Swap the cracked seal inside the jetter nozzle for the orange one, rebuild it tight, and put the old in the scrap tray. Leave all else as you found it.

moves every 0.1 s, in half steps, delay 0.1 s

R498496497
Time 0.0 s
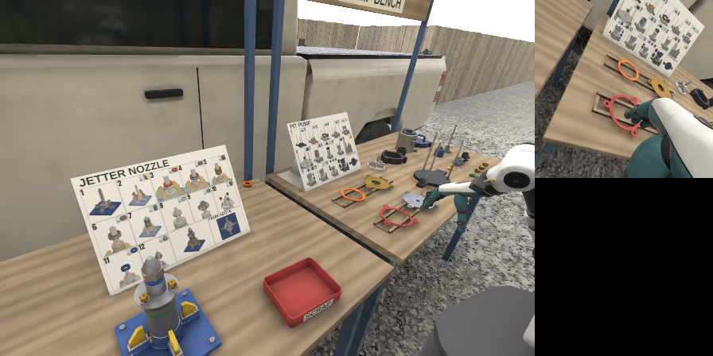C528 R637611405500600500462500593096t515488623i521606624m504606625r487607622l472604602e702618373

hold
Ri501500500r500489501l500498501
Ri502500500m501500500r500458494l502476507
Rm502500500r502436467l506446496
Rr503448447l507438468
Ri501500500r502475456l504461454
Rl502488462
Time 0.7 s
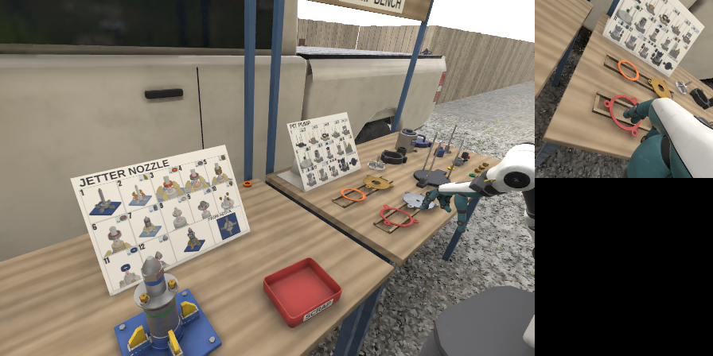C528 R637611405500600500462500593096t515488623i523606624m506606625r489543592l477551599e702618373

hold
Rr500501495l501500494
R499492498r500500498l500500498
R499478498r500500498e506480495
R498460497r500500498e505462489
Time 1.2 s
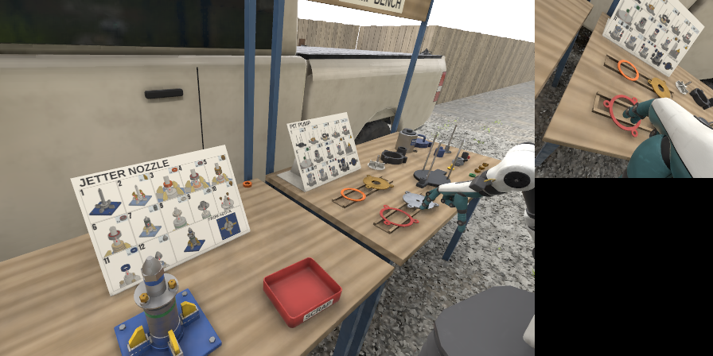C528 R637611405500600500462500593096t515488623i524605624m506606625r490540568l479539560e702617373

R498446497503500500500r500500498e503450488
R499442496e499450496
R498446497r500501499e497454500
R497458500e500460493
R497460500e503460490
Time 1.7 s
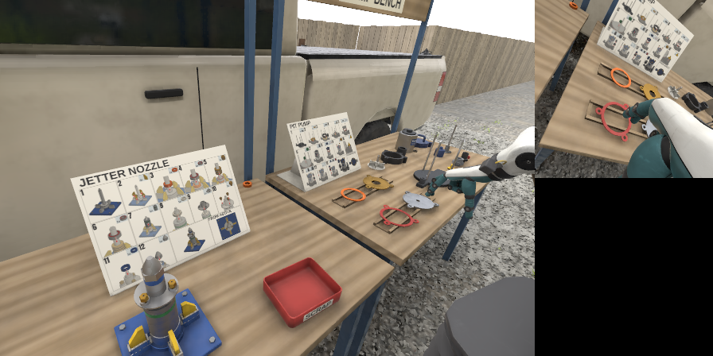C528 R638598404500600501462499593096t515488623i524605624m506606625r490540566l478539560e701607372

R499458498e503458490
R498460497e503460490
R498464497499500498500e503462488
R498472497e507464480
Re510476483
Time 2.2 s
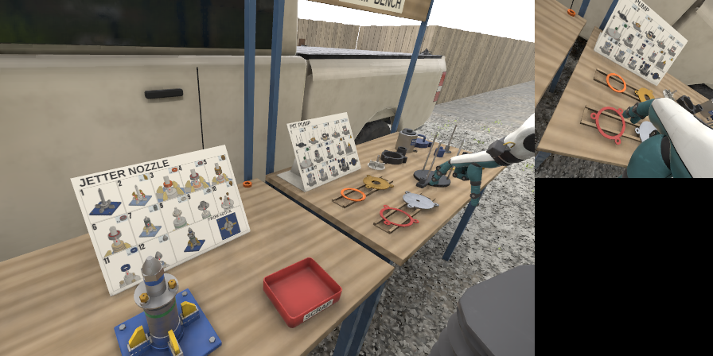C528 R638588405500600500462500593096t515488623i524605624m506606625r490540566l478539560e699597370

hold
hold
R497494500
hold
hold
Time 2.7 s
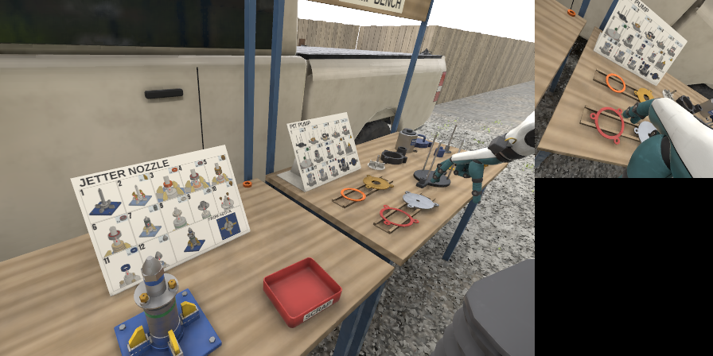C528 R638587405500600500462500593096t515488623i524605624m506606625r490540566l478539560e700595368

B500501504
B500503511
B499505521
B498507530
R496496498 B498509539
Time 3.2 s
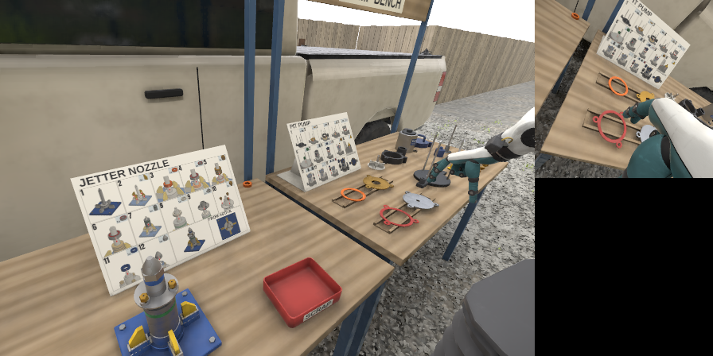C528 R633587404500600500459500591096t515488623i524605624m506606625r490540566l478539560e696595369

B498511546
B498513554
B497515562
B496516568
B496517572
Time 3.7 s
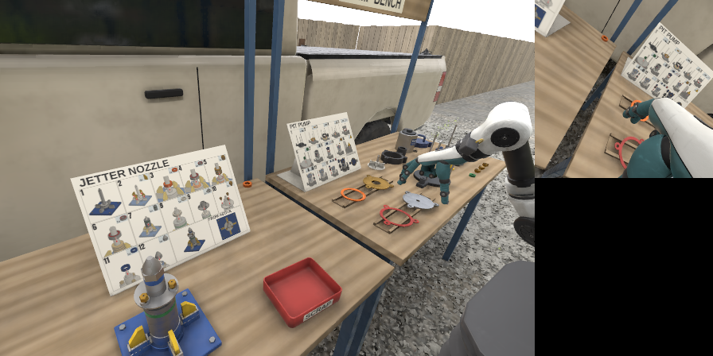C528 R609587400500600500444500583096t515488623i524605624m506606625r490540566l478539560e677595376

B496519578
B496519580
B495520584
B495520585
B495521586
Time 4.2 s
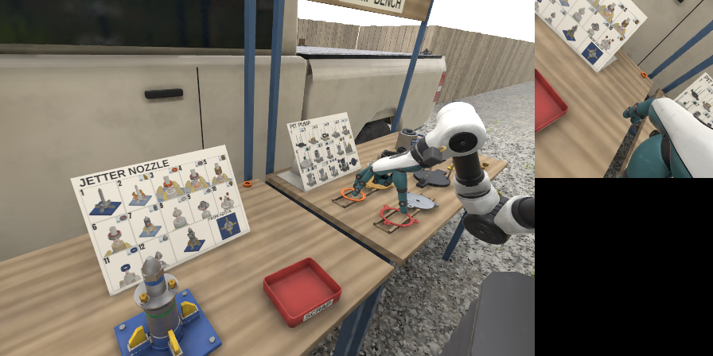C528 R574587383500600500423500564096t515488623i524605624m506606625r490540566l478539560e646595380

B496520585
B496520583
B496519582
B496518577
B496517573
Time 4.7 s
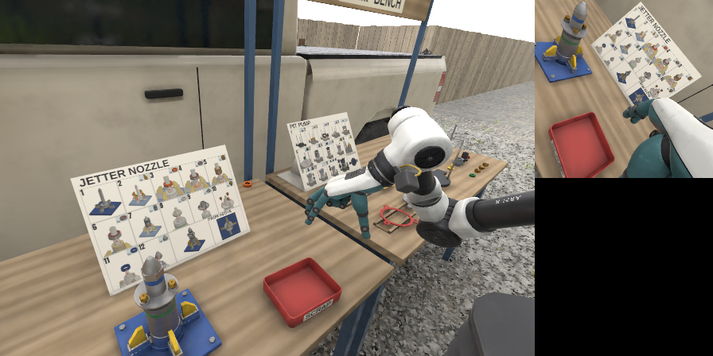C528 R542587355500600500407500537096t515488623i524605624m506606625r490540566l478539560e612595374

B496516567
B497515561
B497513554
B498511547
B498509538
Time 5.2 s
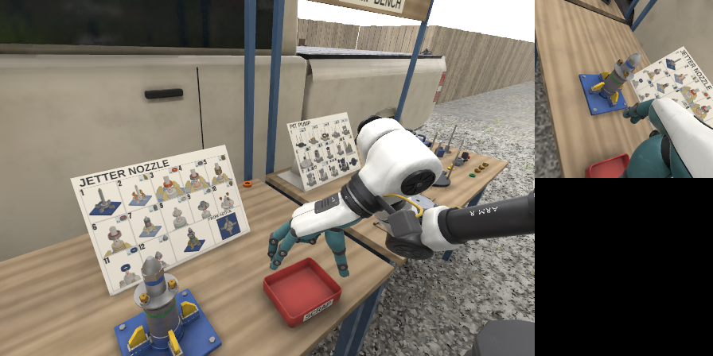C528 R524587327500600500401500515096t515488623i524605624m506606625r490540566l478539560e587594362

B499507529
B499505520
B500503511
hold
hold
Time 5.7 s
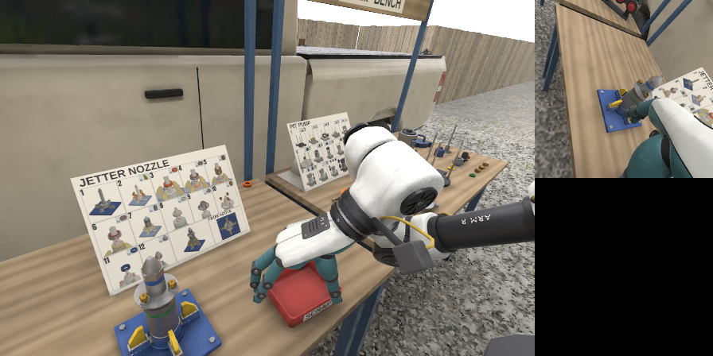C528 R519587315500600500400500505096t515488623i524605624m506606625r490540566l478539560e578594356

hold
hold
R498496494498500501500
R496496491496502501500
R492494489491504501500
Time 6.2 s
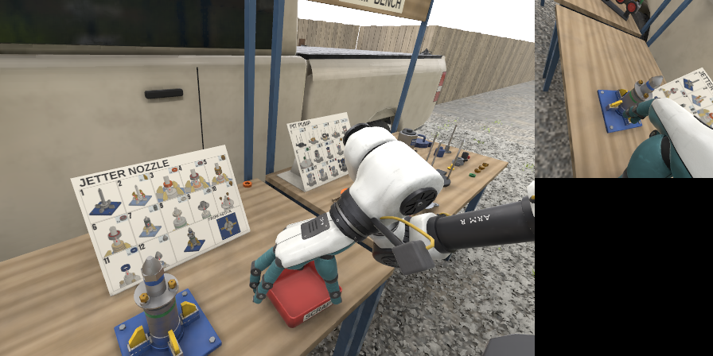C528 R519587315500600500400500505096t515488623i524605624m506606625r490540566l478539560e578595356

R488494487487506502500
R484492485484506502500
R480490480480508503500
R477488475475508503500
R473486473470510502500
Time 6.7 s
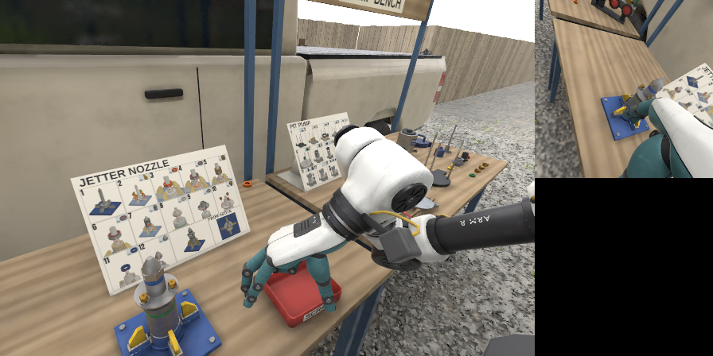C528 R515585311498599487401500510096t515488623i524605624m506606625r490540566l478539560e577595355

R472484471467512502500
R468480469461514501500
R464476467458516501500
R461472467453518500500
R458468466447518499500
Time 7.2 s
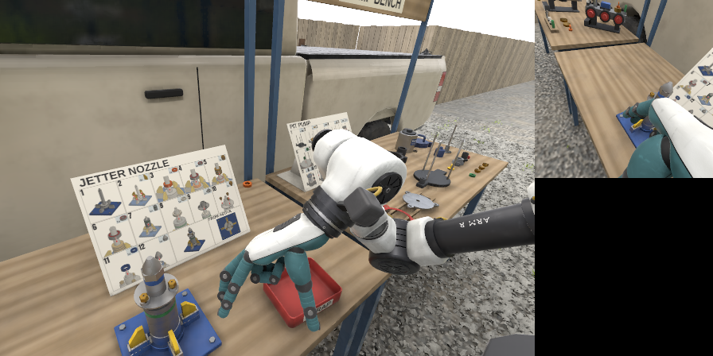C528 R507581303495590457402504521096t515488623i524605624m506606625r490540566l478539560e575595352

R456464467445520496500
R453460470441522494500
R452454471437522491500
R448450476431524491500
R447446482428524486500
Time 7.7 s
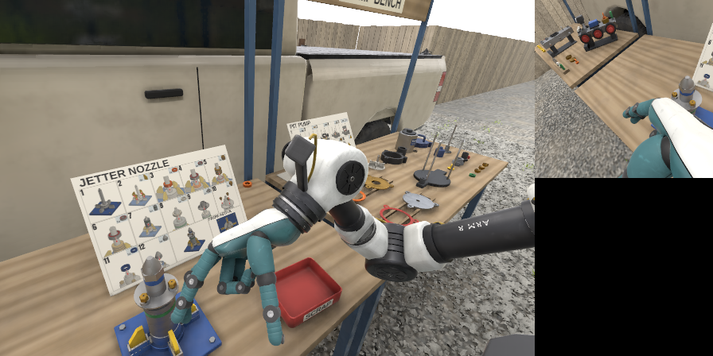C528 R494571294487558419408524532096t515488623i524605624m506606625r490540566l478539560e571596348

R445442488423524482500
R442440498419524480500
R439442508416524477500
R436442517414524474500
R434446528410524471500
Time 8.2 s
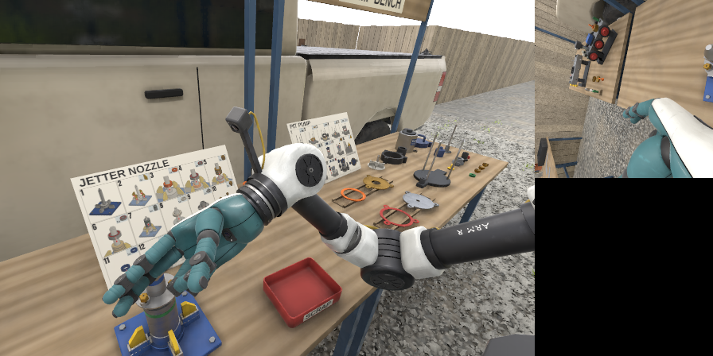C528 R478554291472496404422559521096t515488623i524605624m506606625r490540566l478539560e567596344

R431452538405524468500
R429462549402522467500
R426470559398520465500
R427478566393518464500
R429480566389518470500
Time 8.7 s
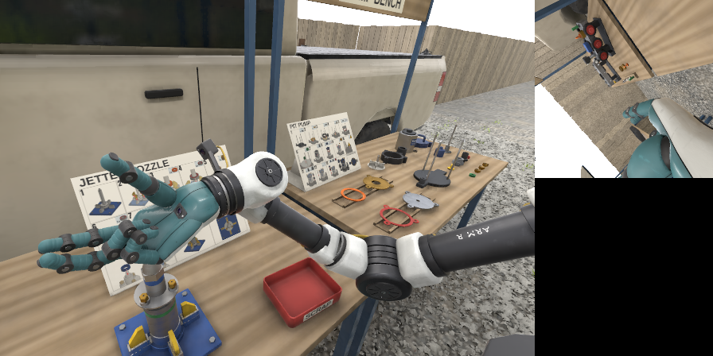C528 R458541304445440443444578472096t515488623i524605624m506606625r490540566l478539560e563596337

R442478557393518482500
R460468544402520495500
R483458527419522504500
R502452516432524512500
R515450514438526513500
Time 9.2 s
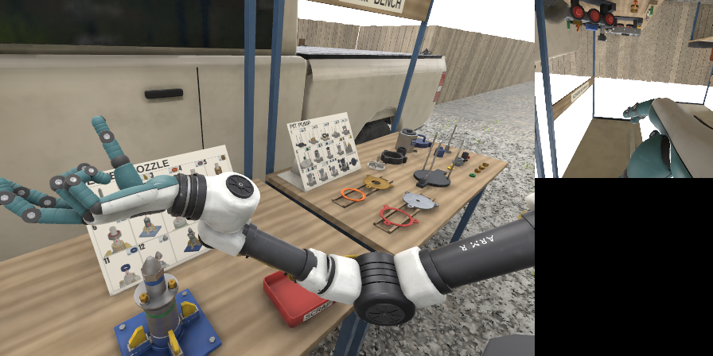C528 R443534321432429516445535424096t515488623i524605624m506606625r490541566l478539560e558596325

R520458520439528512500
R522468531437528509500
R518482539435524505500
R516492545432522502500
R513500552431520501500
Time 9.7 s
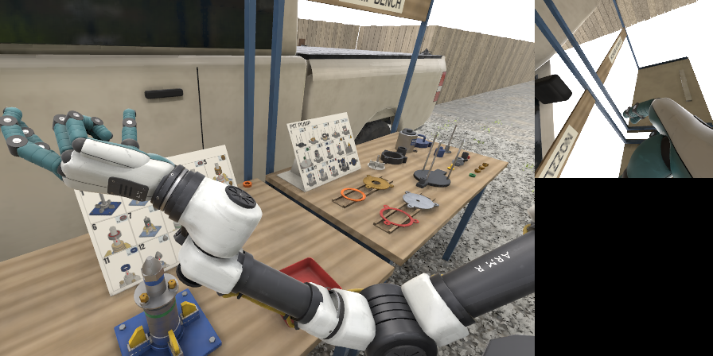C528 R446527331446449567427488432096t515488623i524605624m506606625r490541566l478539560e555596308

R509508553431518501500
R506512550432518502500
R508518541434516504500
R509522533434516504500
R509526526434516501500
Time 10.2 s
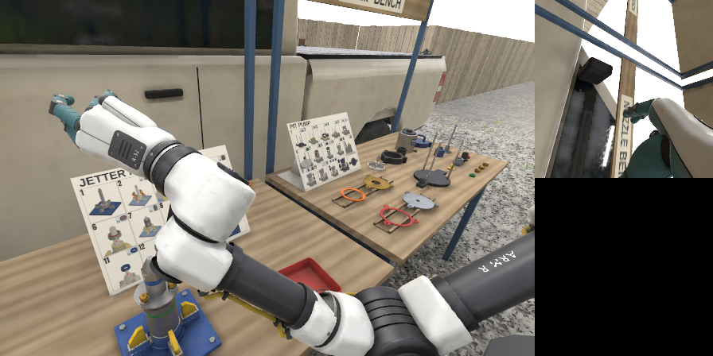C528 R448533346459500591419454464096t515488623i524605624m506606625r490541566l478539560e549590303

R509530516437516501500
R506536505440514502500
R505542496437514501500
R502546489438516500500
R501546482440516499500
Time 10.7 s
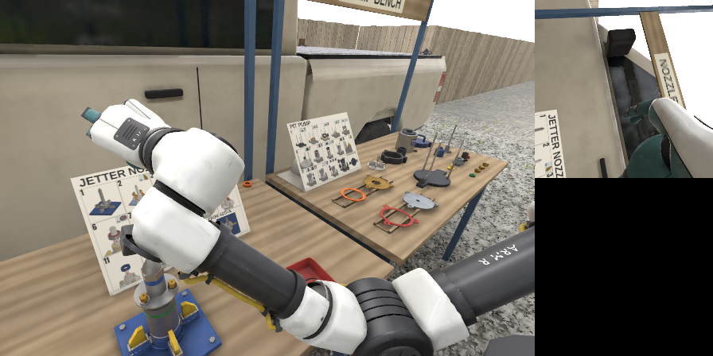C528 R450546349470552580417444506096t515488623i524605624m506606625r490541566l478539560e544583301

R501548477442516498500
R503548473443516497500
R505546469448518496500
R505544466452518495500
R505538466456518495500
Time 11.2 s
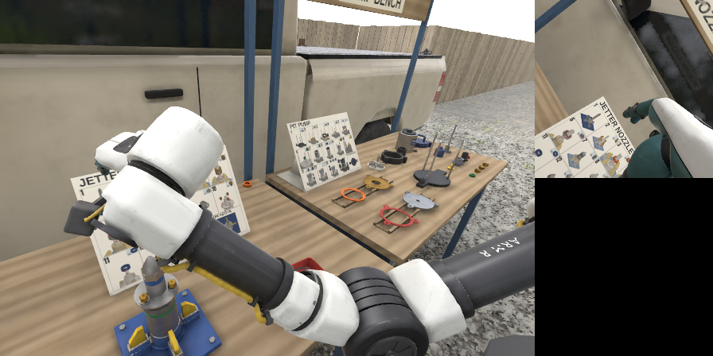C528 R450561342482586547420459544096t515488623i524605624m506606625r490541566l478539560e540577300

R508532467461518494500
R509526469465518493500
R510522470470516492500
R512520472474514492500
R511514475478514494500
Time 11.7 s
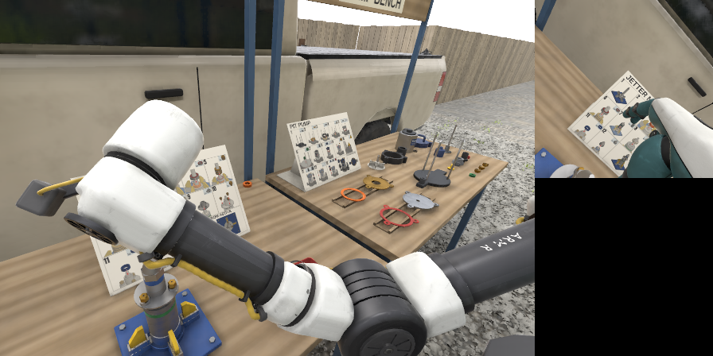C528 R452571333493598517428483567096t515488623i524605624m506606625r490541566l478539560e538573299

R509510479483512493500
R508506484486510495500
R508504487489508495500
R506502488492504496500
R504500492496502498500
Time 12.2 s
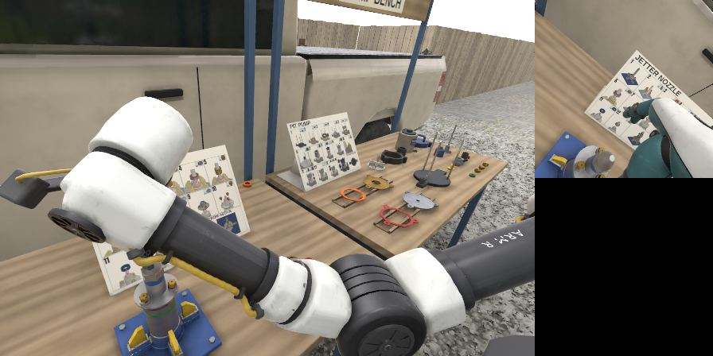C528 R454574328499600502435498576096t515488623i524605624m506606625r490541566l478539560e537571299

hold
hold
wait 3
R505492496
R504492495
hold
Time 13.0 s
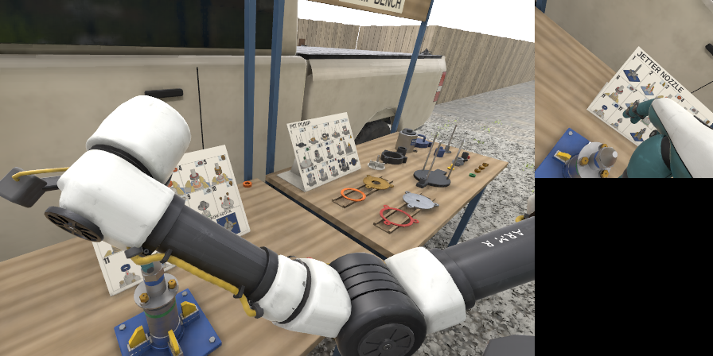C528 R455575327500600500435500576096t515488623i524605624m506606625r490541566l478539560e537570298

hold
R503496498
hold
R504506502t500511501i500485501m500488500
R508522511500502500500
R510540520500504500500t500513501i500487500m500488500
R511554522500504500500t500512500m500488500
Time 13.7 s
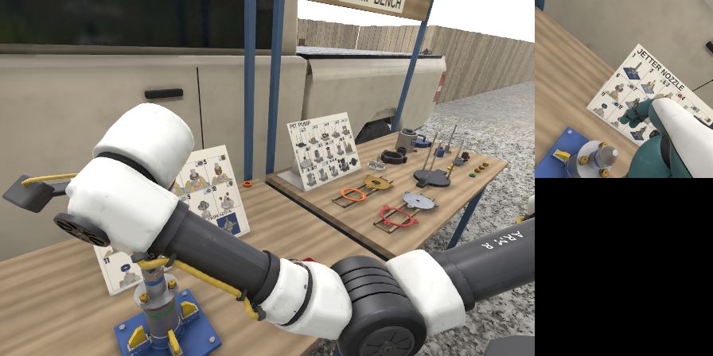C528 R456578329500600500436500577081t515498624i524591626m506596625r490541566l478539560e537572299

R509558516t500506500i500495500m500495500
R506550508500502500500t500505500m500495500
R503540500t500505500
R503532498t501518499i499492500m500491499r500500498l501500498
R502520496t500506500i500496500m500497500r500499500l501500500
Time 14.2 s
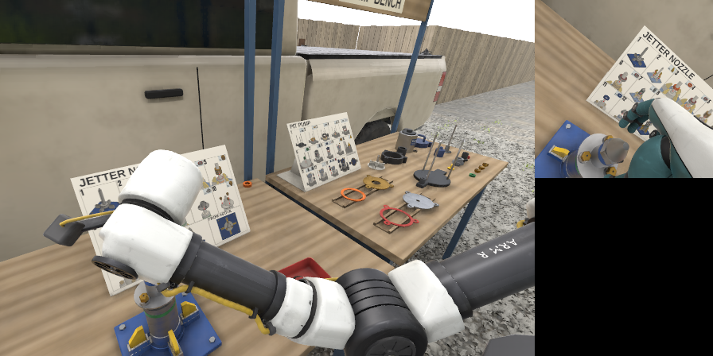C528 R457591332500600500438500578063t515508624i524586625m506587625r490541566l478539560e542580301

Rt500497500i500501500m501500500r500500501
Rr500500501l500500501
R503498498m500502500
hold
Rt500513500i500488500m500488500
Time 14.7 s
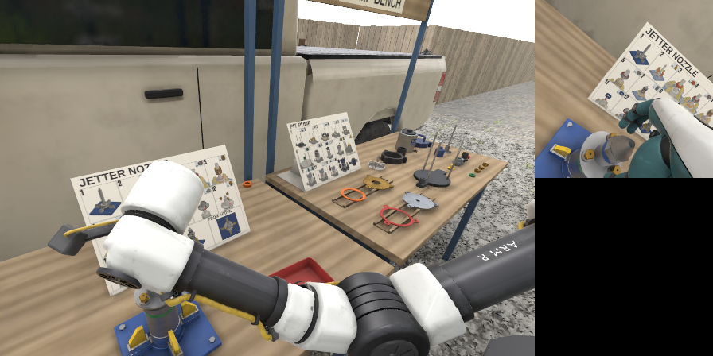C528 R457594332500600500438500578061t515509624i523585625m506585625r490540566l479539560e543581301

Rt500513500
Rt500512500i500488500m500488500
Rt500510500i500487500m500488500
Rt500510500i500488500m500488500
Rt500510500i500496500m500497500
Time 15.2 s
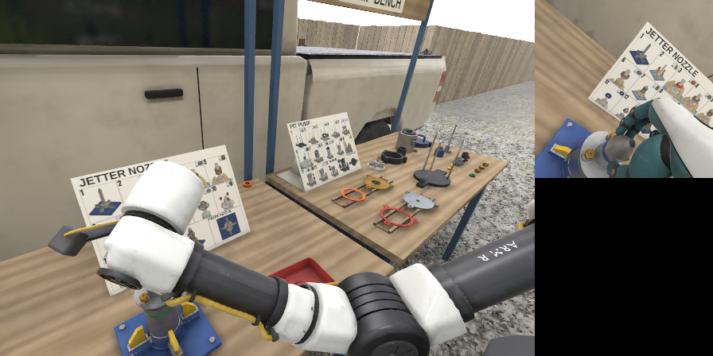C528 R457594332500600500438500578031t515524625i524570626m506570626r490540566l479539560e543581301

Rt500507498i499494498m500495498
Rt502524491i498486495m499488494r500500498l500500498
Rt504537483i497477492m499479491r500500497l501500497
Rt505541480i497474491m499476489
Rr500500497l501501497
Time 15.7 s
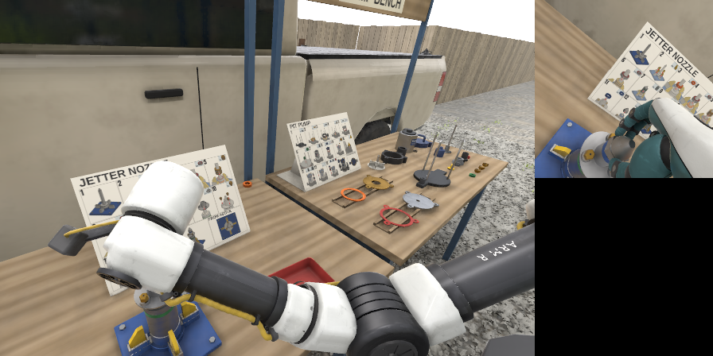C528 R457594332500600500438500578027t515527624i524568626m507569625r490540564l479539558e543581301

Rr500500497
R502494496498488501500l500500498
R502494496498466501500t505541480r500500497l500500498
R502496496500438500500
R502496496500412500500t506541480r500501497l500501498
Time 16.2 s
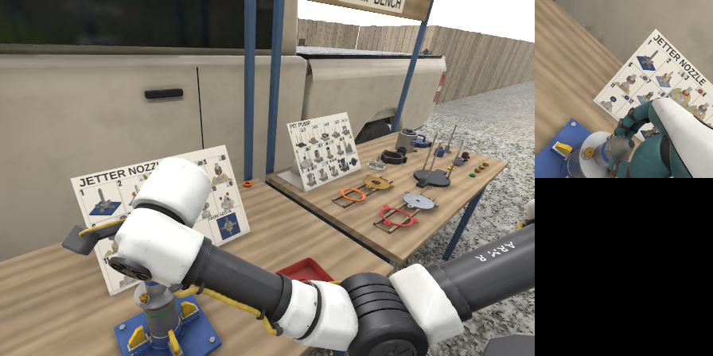C528 R457594332500600500426500567026t515527624i525568626m509569625r490540560l479540554e544583302

R502496496500396500500
R502496496500390500500
R502496496498386501500t507541480r500501498l500501498
R502496496498386501500
R504494495498412501500
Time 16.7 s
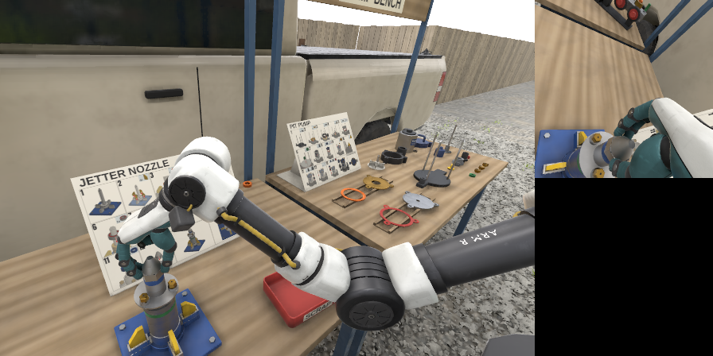C528 R457594332500600500402500480026t514527624i525567626m509568625r490541557l478541552e546585318

R504494495498456501500t508542480r499502499
hold
hold
R501496494t506533487i496482494m497482493
R500498493t502512497i499494498m499494498
R496498491t500499500i500501500m500501500r500499500
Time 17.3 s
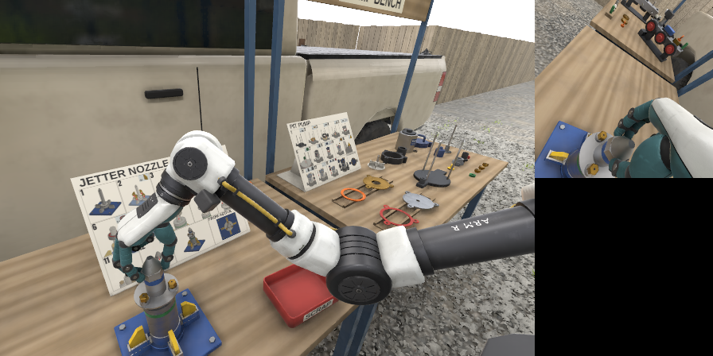C528 R457594332500600500412500452027t515526624i525567626m509568625r490543556l478542551e544581325

R491500491t500497500i501503500m501503500
R487502489t501497500i501506500m501506500
R485502489500500500500t501487499i500516500m500516500r500500503l501499504
R481502487t502476499i499524500m499525500r500499504l500499503
R476502488t502477498m498518500r500498507l501498506
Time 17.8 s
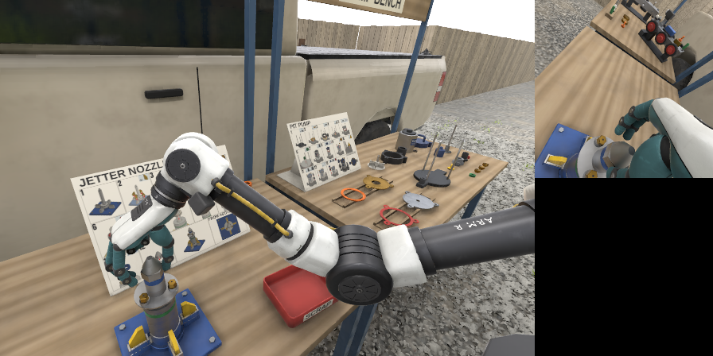C528 R455594331500600500412500452045t514514625i526574626m509575625r490542556l478541552e543579324

R470500500500506500500t502483498l500499503
R461494511501512502500t500498500m498502500r500500504l500500503
R461494508501514502500t499506501i499500500r500500502l500500502
R464494494500514503500t498511502r500500502
R471496477500514503500t500513502r500500502
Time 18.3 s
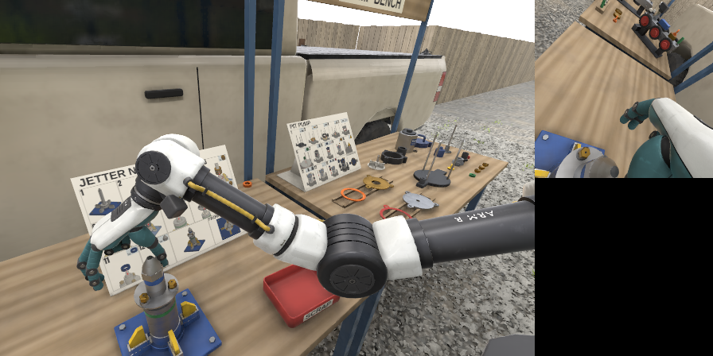C528 R446595332501600500409501458088t515490623i524594626m506593626r490541564l478540557e538572322

R483496463500514500500t504512502l501500501
R504496458500516500500t507510502
R522496462500516500500t511505502
R537498483500516500500t511498501
R542498504500516500500t508494500
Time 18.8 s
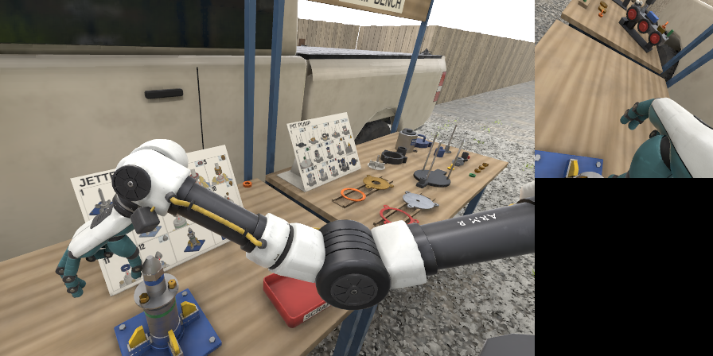C528 R442595325500600499405500469069t512510625i524593626m506594626r490541566l479539559e537572316

R533498525500516500500t504491499
R519498536500514500500t501493499
R504496539502514499500t496492499
R493496537502514499500t493493499
R479496532501512502500
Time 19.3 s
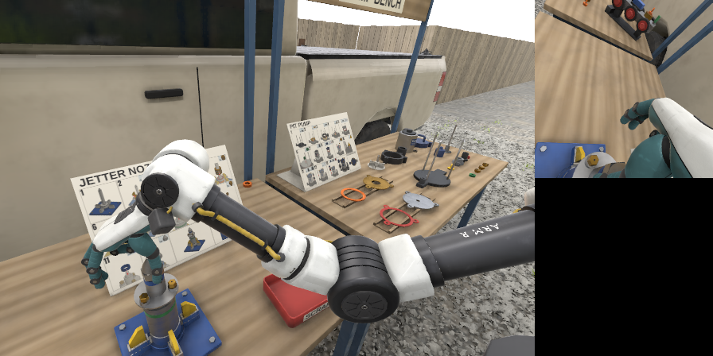C528 R449595330500600499402500482079t528500624i524593626m506594626r490541566l479539559e541579317

R469494525501512502500t490503501
R461492508501512502500t487509501
R457492489501514502500t486515502
R468496466500514503500t490519501
R489498454500514500500t500515501
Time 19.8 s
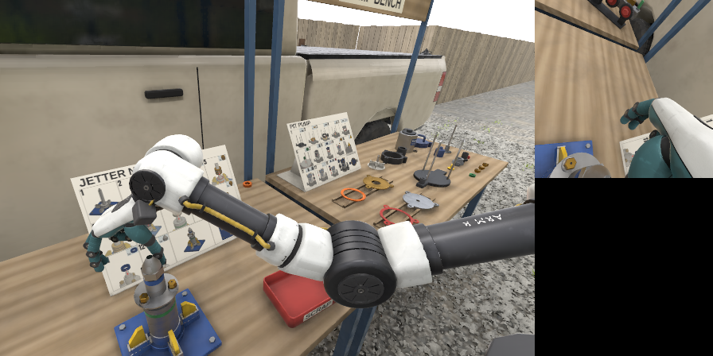C528 R443594336500600500400500494086t509493623i524593626m506594626r490541566l479539559e538573318

R517496458500514500500t506509501
R539494472500516500500t510501502
R546498499500516500500t510494501
R541502519500516500500t508487501
R527502537500516500500t502483500
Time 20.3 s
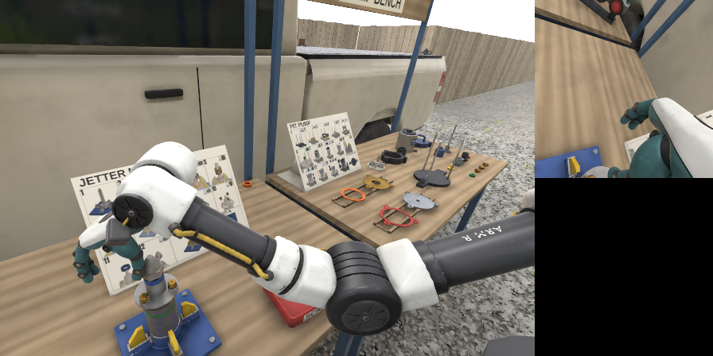C528 R445593328499600500400499506062t515517624i524593626m506594626r490541566l479539559e540578312

R513502545502514499500t495482499
R499500546502512499500t490485499
R486498542502512499500t489492499
R471496528501512502500t488501500
R461496511501514502500t487509501
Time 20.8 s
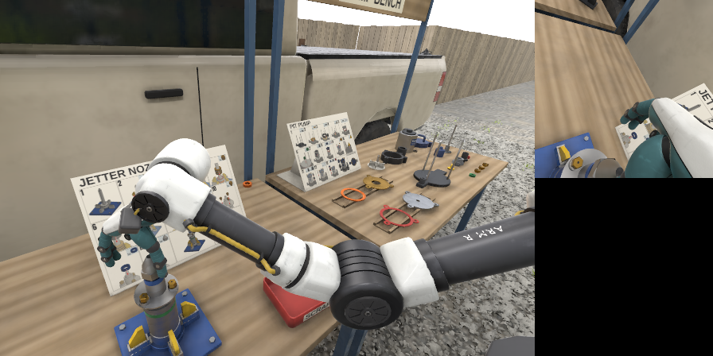C528 R448594337501600499402501519092t525487622i524593626m506594626r490541566l479539559e541578315

R463494487501514502500t491514502
R475494466501514502500t498513502
R498496457501514502500t504510502
R518496457498516501500t511506502
R536498471498516501500t513498501
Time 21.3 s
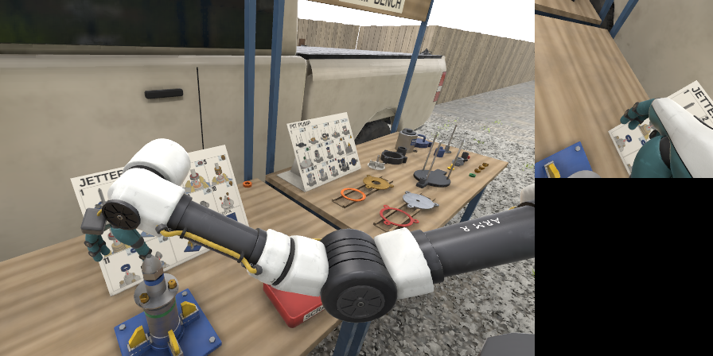C528 R441594336500600500405500530072t501506623i524593626m506594626r490541566l479539559e538573312

R546502489500516500500t513488500
R545506511502514499500t509481500
R535504531502514499500t500478499
R519500543500514500500t495482498
R506498545500514500500t492489498
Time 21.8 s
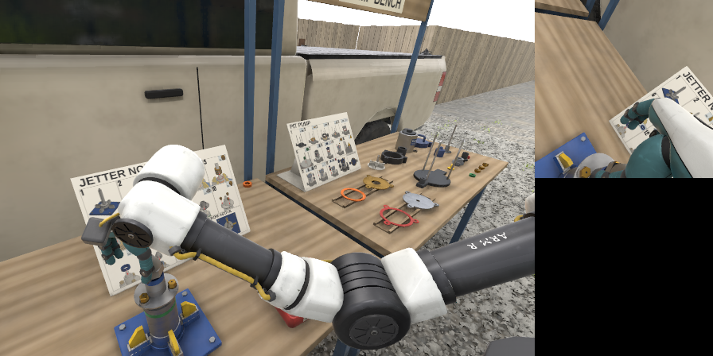C528 R449593334499600500409499542076t527502624i524593626m506594626r490541566l479539559e541580309

R488496538502514499500t491498500
R473494527502514499500t489505501
R465494506501514502500t492511502
R465494486500514503500t499513502
R478496466501514502500t505510501
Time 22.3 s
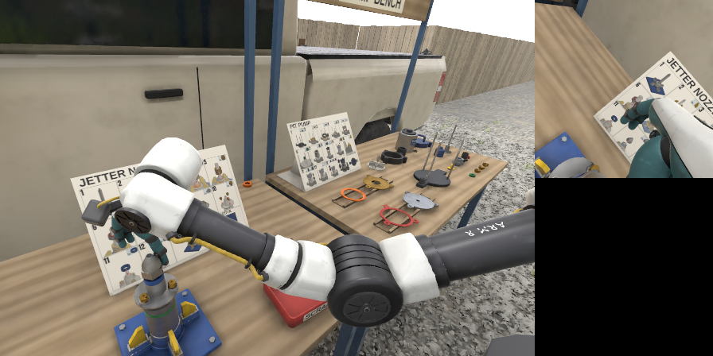C528 R446593343500600500416500554087t508491622i524593626m506594626r490541566l479539559e539575313

R495496456500514500500t511507501
R518498457500516500500t514500501
R537502466500516500500t515492501
R544506483500516500500t513483501
R546506506500516500500t504479500
